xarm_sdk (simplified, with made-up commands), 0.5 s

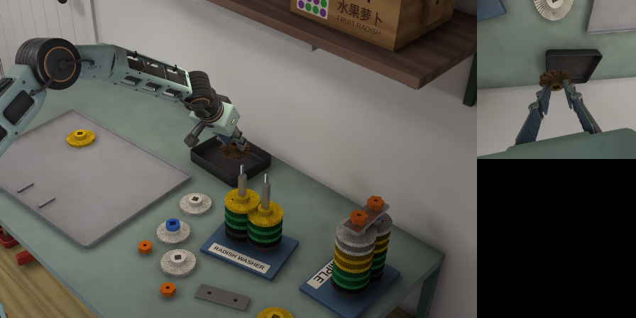R 811 59 141, 55 16 -82, -28 96 -1, 32. Base. Camera -165 -939 1116, 57 57 -59, 71 -70 0
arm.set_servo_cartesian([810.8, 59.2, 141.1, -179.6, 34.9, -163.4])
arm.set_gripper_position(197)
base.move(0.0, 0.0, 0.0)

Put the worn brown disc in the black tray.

arm.set_servo_cartesian([855.3, 131.1, 105.8, -179.3, 35.3, -163.3])
arm.set_gripper_position(0)
base.move(0.0, -0.1, 0.0)
